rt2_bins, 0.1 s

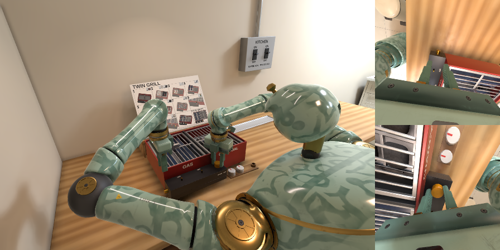R 474 22 97, 0 1 -100, -89 -45 0, 28. L 473 268 177, 0 -1 -100, 100 -1 0, 28. Base. Camera -80 432 606, 81 -40 -43, -46 -89 -4

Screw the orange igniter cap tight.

0 128 128 128 127 129 86 201 128 128 128 128 128 128 191 128 128 128
